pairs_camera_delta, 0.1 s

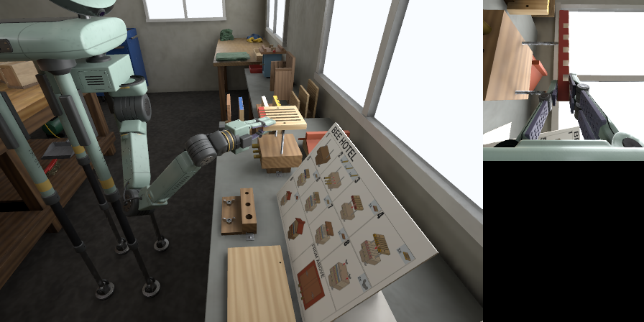R 82 -115 809, 79 -35 50, -2 -83 -56, 17. Base. Camera 568, -2 -83 -56

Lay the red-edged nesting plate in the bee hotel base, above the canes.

position x=+0 y=+7 z=+5 rotation rx=+0.4 ry=+0.1 rz=-0.2 grip=-17 | base forward=+0 left=+0 turn_left=+0.0
